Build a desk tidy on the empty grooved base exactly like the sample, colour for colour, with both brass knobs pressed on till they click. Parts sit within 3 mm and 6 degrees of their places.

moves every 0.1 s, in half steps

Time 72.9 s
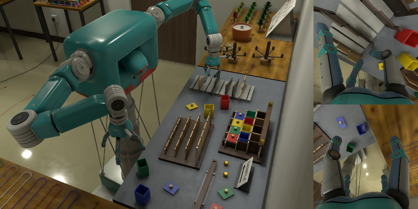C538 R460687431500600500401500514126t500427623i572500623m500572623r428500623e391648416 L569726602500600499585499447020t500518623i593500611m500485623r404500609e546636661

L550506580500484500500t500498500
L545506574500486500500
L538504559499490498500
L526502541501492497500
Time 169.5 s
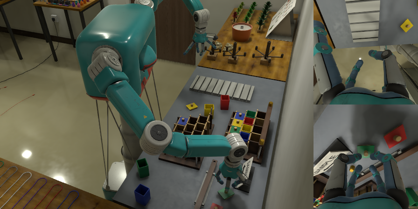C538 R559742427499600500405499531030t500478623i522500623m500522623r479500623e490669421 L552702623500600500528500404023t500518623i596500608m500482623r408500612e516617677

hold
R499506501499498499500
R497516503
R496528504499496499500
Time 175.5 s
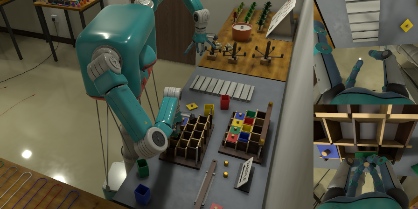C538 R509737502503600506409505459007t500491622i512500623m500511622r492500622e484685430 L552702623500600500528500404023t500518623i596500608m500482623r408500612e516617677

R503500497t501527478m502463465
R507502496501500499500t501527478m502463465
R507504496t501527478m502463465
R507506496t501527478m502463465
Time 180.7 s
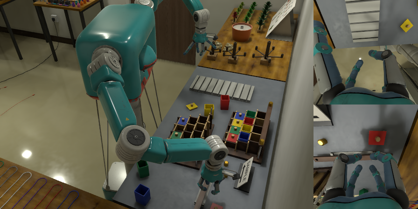C538 R541737418500600500405500469030t500479623i522500623m500522623r479500623e472660407 L552702623500600500528500404023t500518623i596500608m500482623r408500612e516617677

R526532426499504499500
R517520448
R509510469
R505502487
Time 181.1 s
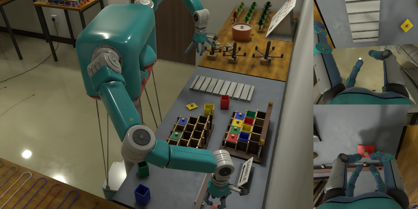C538 R544742407501600500404501471030t500479623i522500623m500522623r479500623e476663409 L552702623500600500528500404023t500518623i596500608m500482623r408500612e516617677

R500498497
hold
hold
R499506501499500501500
R499516501
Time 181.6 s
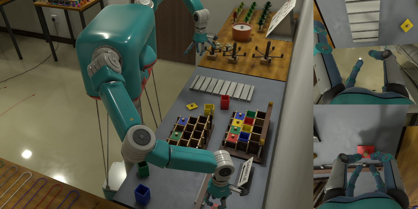C538 R544742407500600499404500470030t500479623i522500623m500522623r479500623e476663410 L552702623500600500528500404023t500518623i596500608m500482623r408500612e516617677

R497528503
R497536503501500501500
R499534501
R500526503500498500500
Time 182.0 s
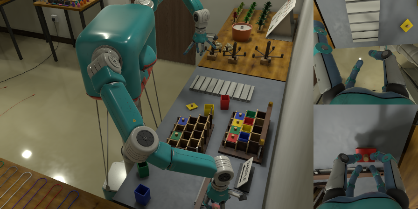C538 R544750408499600500404499471030t500479623i522500623m500522623r479500623e478667413 L552702623500600500528500404023t500518623i596500608m500482623r408500612e516617677

R499518501
R497510500
R499504499
hold
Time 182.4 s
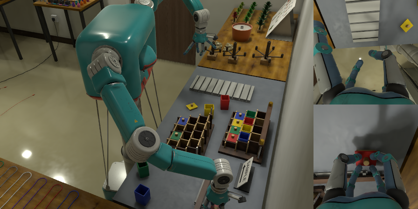C538 R544753408499600500405499470030t500479623i522500623m500522623r479500623e479668414 L552702623500600500528500404023t500518623i596500608m500482623r408500612e516617677

hold
Rt500504500i496500500m500496500r505500500
Ri495500500
Rt500504500i495500500m500496500r506500500
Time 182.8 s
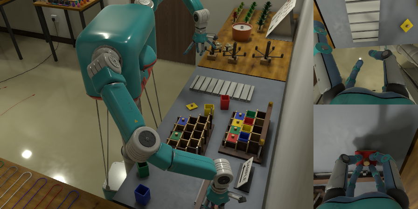C538 R544753408500600500405499470025t500481623i520500623m500520623r481500624e479668414 L552702623500600500528500404023t500518623i596500608m500482623r408500612e516617677

Rt500504500i495500500m500495500r506500500
Rt500504500i495500500m500495500r506500500
Rt500504500i495500500m500495500r506500499
Rt500504500i495500500m500495500r506500499
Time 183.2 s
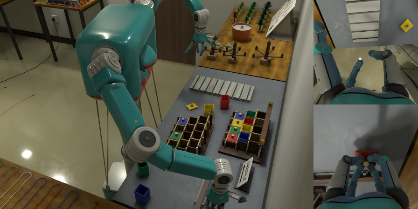C538 R544753408500600500405499470014t500486623i514500623m500514623r488500623e479668414 L552702623500600500528500404023t500518623i596500608m500482623r408500612e516617677

Rt500504500i494500500m500495500r506500500
Rt500505500i499500500m500495500r501500500
Rt500505497i490500494m500491495r510500494
Rt500517489i473500481m500475482r527500480
Rt500526478i462500465m500463465r537500464
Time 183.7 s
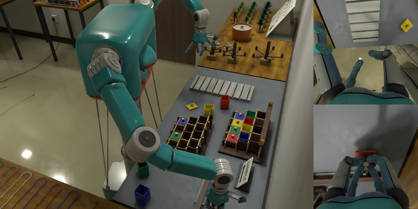C538 R544753408500600500405499470008t500489623i512500623m500511623r491500623e479668414 L552702623500600500528500404023t500518623i596500608m500482623r408500612e516617677

Rt500528476i460500461m500462462r539500460
Ri461500462m500463464r538500462
Rt500527478r537500463
Rm500463464
Rr536500464
R499496501
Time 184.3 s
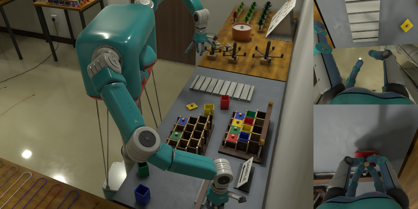C538 R544753408500600500405499470007t500490622i512500623m500510622r492500622e479668414 L552702623500600500528500404023t500518623i596500608m500482623r408500612e516617677

R499492501
R497484500
R497472503
R494462508
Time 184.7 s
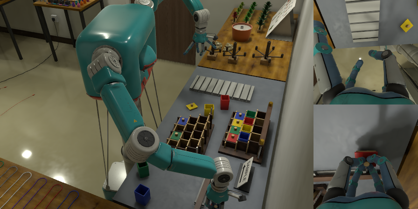C538 R544751408500600500405499470007t500490622i512500623m500510622r492500622e478667412 L552702623500600500528500404023t500518623i596500608m500482623r408500612e516617677

R487454527
R478448546501498499500
R467444567
R458444581501498499500
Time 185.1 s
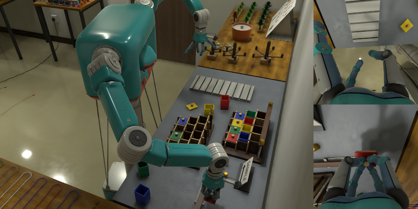C538 R541741415500600500405500469007t500490621i512500623m500510622r492500622e472661407 L552702623500600500528500404023t500518623i596500608m500482623r408500612e516617677

R455444589503496500500
R455442592503496500500
R457444591503496500500
R457444591504496499500
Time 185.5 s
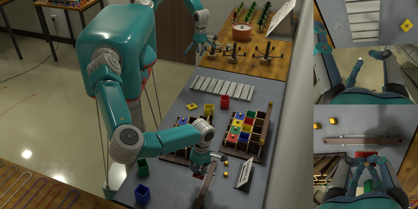C538 R530727437501600501406501466007t500490621i512500623m500510622r492500622e467657404 L552702623500600500528500404023t500518623i596500608m500482623r408500612e516617677

R455448592
R455454592503496500500
R455472595503496500500
R455494595501496499500
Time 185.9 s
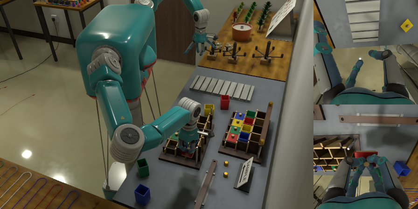C538 R520719458501600503407503463007t500490621i512500623m500510622r492500622e469657404 L552702623500600500528500404023t500518623i596500608m500482623r408500612e516617677

R454516594501496499500
R454532594503496500500
R457538588504496499500t500526479m501463463r536500465
R460536580504496499500
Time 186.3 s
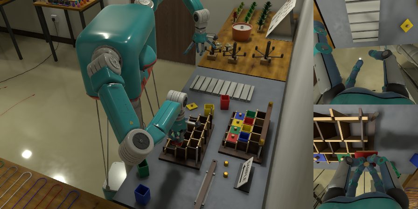C538 R511724476502600505408503461007t500490621i512500623m500510622r492500622e474669412 L552702623500600500528500404023t500518623i596500608m500482623r408500612e516617677

R466532563
R475532546500498500500
R485532528i460500461m501463463
R491530514m501463463
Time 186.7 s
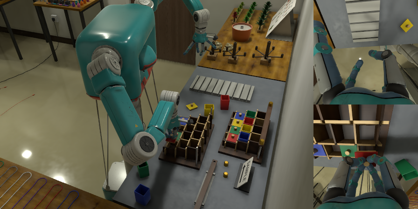C538 R505731488502600506409504459007t500490622i512500623m500510622r492500622e476679419 L552702623500600500528500404023t500518623i596500608m500482623r408500612e516617677

R494524506t501526479m501463463
R496514501t501526479m501463463
R499506499t501526479m501463463
R500500500t501526479m502463463
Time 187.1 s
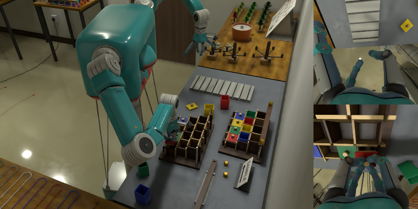C538 R504736489502600506409504460007t500490622i512500623m500510622r492500622e474680420 L552702623500600500528500404023t500518623i596500608m500482623r408500612e516617677

Rt501526479m502463463
Rt501526479m502463463
Rt501526479m502463463
R501502499501498499500t501526479m502463463
R504506499504498499500t501526479m502463463r536500466
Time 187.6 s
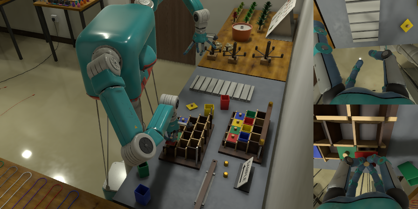C538 R504737489502600507409505459007t500490622i512500623m500510622r492500622e474680419 L552702623500600500528500404023t500518623i596500608m500482623r408500612e516617677

R506508497t501526479m502463463
R504506496t501526479m502463463
R504506496t501526479m502463463
R504508499t501526479m502463463
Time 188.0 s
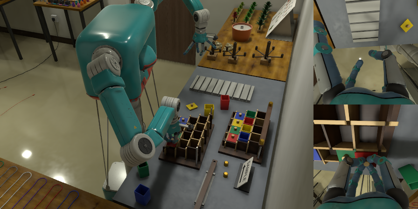C538 R506739488502600508409505459007t500490622i512500623m500510622r492500622e474680419 L552702623500600500528500404023t500518623i596500608m500482623r408500612e516617677

R504508499t501526479m502463463
R501506499t501526479m502463463
R499504499t501526479m502463463
R497500497t501526479m502463463
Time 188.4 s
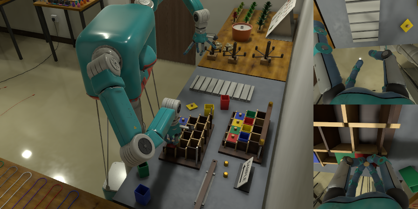C538 R506741488502600508409505459007t500490622i512500623m500510622r492500622e473681419 L552702623500600500528500404023t500518623i596500608m500482623r408500612e516617677

R496500496t501526479m502463463
R497500500499500501500t501526479m502463463
R498502504494500503500t501526479m502463463
R501504504491500503500t501526479m502463463
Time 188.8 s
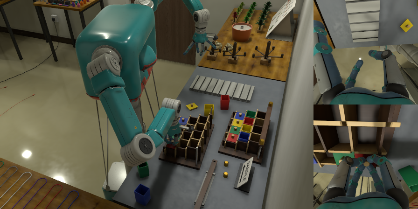C538 R506741488501600506409504459007t500490622i512500623m500510622r492500622e474681420 L552702623500600500528500404023t500518623i596500608m500482623r408500612e516617677

R501506504491500503500t501526479m502463463
R500502503494500503500t501526479i460500460m502463463
R499498501t501522484i465500470m502467472r531500475
Rt500509495i484500491m501485492r513500492
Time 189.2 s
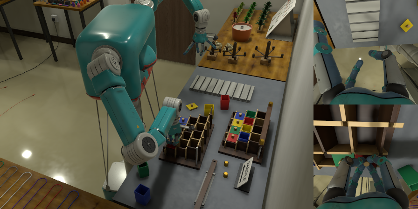C538 R506742488500600502409500459007t500490622i512500623m500510622r492500622e476682422 L552702623500600500528500404023t500518623i596500608m500482623r408500612e516617677

Rt500499500i501500500m500501500r499500500
Rt500498500i502500500m500502500r499500500
Rt500498499i503500499m500503499r498500499
Rt500498499i503500499r498500499
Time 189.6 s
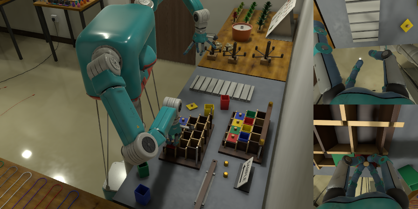C538 R506742488499600502409500459013t500487622i514500622m500513622r489500622e476682422 L552702623500600500528500404023t500518623i596500608m500482623r408500612e516617677

Ri502500500
Ri503500501m500501500
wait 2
R500492500t500497501i506500501m500504501r495500501
R500486500t500494501i509500501m500506501r492500501
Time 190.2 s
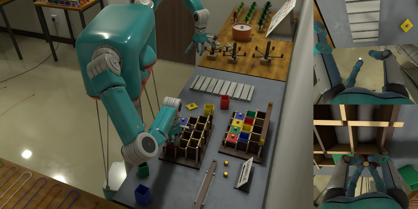C538 R506742488500600502409500459016t500485622i517500623m500515622r487500622e476682422 L552702623500600500528500404023t500518623i596500608m500482623r408500612e516617677

R500476500t500494501i507500501m500507501r492500501
R499464499t500495501i503500500
R503456492
R510452482500502500500
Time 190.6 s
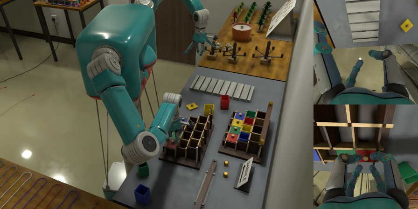C538 R506735488500600502409500459029t500479623i522500623m500521623r479500623e477680420 L552702623500600500528500404023t500518623i596500608m500482623r408500612e516617677

R522454462i499500500r499500500
R534454443499502501500t500495500i504500500m500504500r495500500
R543456426499504501500t500492500i507500500m500508500r492500500
R550460414i507500500r492500500
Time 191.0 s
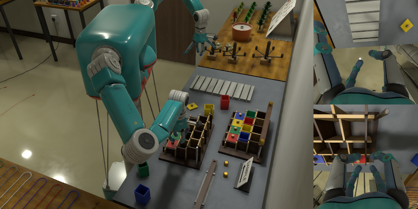C538 R513726476499600501408500460036t500475623i525500623m500524623r476500623e477670413 L552702623500600500528500404023t500518623i596500608m500482623r408500612e516617677

R552470409499504499500
R550486411
R549510412499502501500
R546534418499502501500
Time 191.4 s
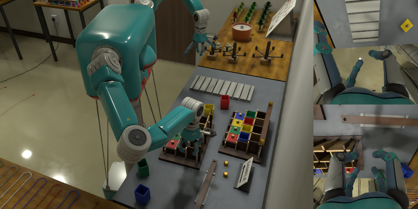C538 R525723456500600501407500462045t500471623i529500623m500529623r470500623e473661407 L552702623500600500528500404023t500518623i596500608m500482623r408500612e516617677

R543556423499504501500
R537568429
R534566437499502499500
R531556446
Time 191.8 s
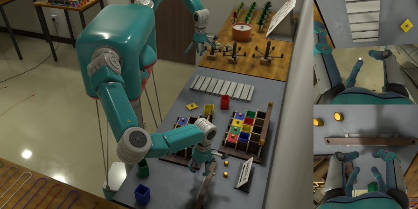C538 R534737441499600500406499465045t500471623i529500623m500529623r470500623e473664408 L552702623500600500528500404023t500518623i596500608m500482623r408500612e516617677

R522540460
R512526475
R506510489
hold
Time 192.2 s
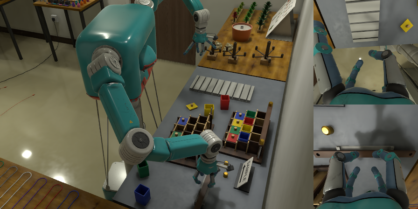C538 R538744434500600500406500465045t500471623i529500623m500529623r470500623e474666410 L552702623500600500528500404023t500518623i596500608m500482623r408500612e516617677

hold
hold
R497506500
R496516501
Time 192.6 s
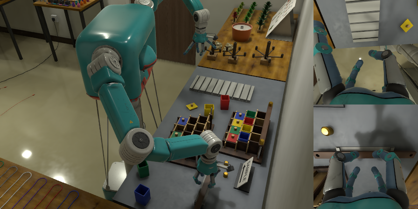C538 R538745434500600500406500465045t500471623i529500623m500529623r470500623e474666410 L552702623500600500528500404023t500518623i596500608m500482623r408500612e516617677

R496526504
R498534504
R499534501
R499528501
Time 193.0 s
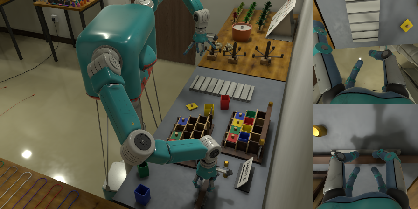C538 R538752435500600500406500465045t500471623i529500623m500529623r470500623e475670413 L552702623500600500528500404023t500518623i596500608m500482623r408500612e516617677

R499518501
R499510501
hold
hold
R499498499t500504500i496500500m500496500r504500500
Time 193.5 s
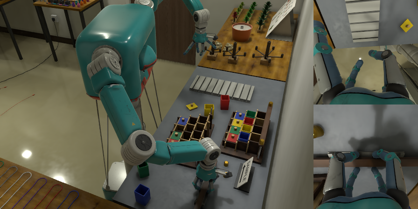C538 R538754435500600500406500465045t500471623i529500623m500529623r470500623e475672414 L552702623500600500528500404023t500518623i596500608m500482623r408500612e516617677

Rt500505500i495500500m500495500r505500500
Ri495500500
Rt500505500i495500500m500495500r505500500
Rt500505500i495500500m500495500r505500500
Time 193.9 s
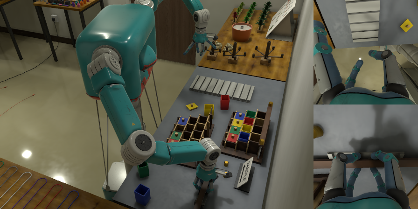C538 R538755435500600500406500465035t500476623i524500623m500524623r475500623e475672414 L552702623500600500528500404023t500518623i596500608m500482623r408500612e516617677

Rt500505500i495500500m500495500r505500500
Rt500505498i492500497m500492497r508500497
Rt500517491i475500486m500475486r525500486
Rt500527482i462500472m500462472r538500472
Rt500530479i460500467m500460467r540500468
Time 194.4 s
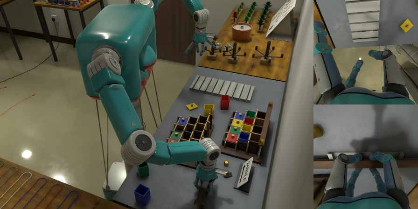C538 R538755435500600500406500465027t500480622i520500622m500520622r480500622e475672414 L552702623500600500528500404023t500518623i596500608m500482623r408500612e516617677

Ri461500469m500462470r538500471
Rt500528481m500463472r537500472
hold
hold
R499492501
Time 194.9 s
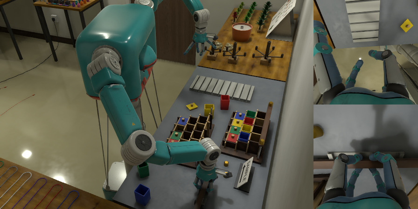C538 R538755435500600500406500465026t500480622i520500622m500520621r480500621e475672414 L552702623500600500528500404023t500518623i596500608m500482623r408500612e516617677

R499484501
R501468504
R503456511
R502442528501500501500
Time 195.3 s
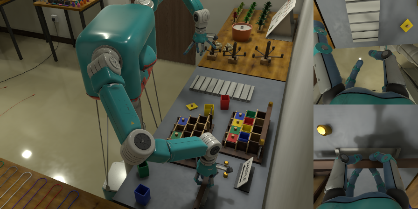C538 R538747437500600500406500465026t500480622i520500622m500520621r480500621e475669412 L552702623500600500528500404023t500518623i596500608m500482623r408500612e516617677

R505430545501498504500
R508420567503498506500
R511416581503498506500
R511422587503498506500
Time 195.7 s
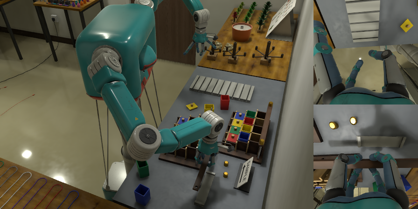C538 R540730452496600502407497463026t500480622i520500622m500520621r480500621e480665412 L552702623500600500528500404023t500518623i596500608m500482623r408500612e516617677

R512430594503498509500
R513446601503498509500
R514462608503496509500
R514480614505496509500
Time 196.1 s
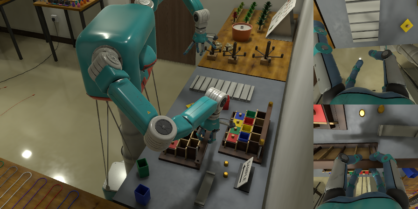C538 R542721475489599504408492461026t500480622i520500622m500520621r480500621e493664422 L552702623500600500528500404023t500518623i596500608m500482623r408500612e516617677

R513492612504498507500
R510502598503498506500
R508508575503498506500
R504510548
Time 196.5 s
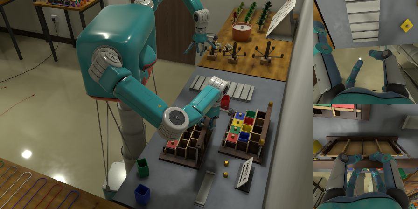C538 R544722494484599506410488459026t500480622i520500622m500520621r480500621e504668436 L552702623500600500528500404023t500518623i596500608m500482623r408500612e516617677

R501508524t500528480i461499469m501463473r537499473
hold
R499498501
R500498500500498500500
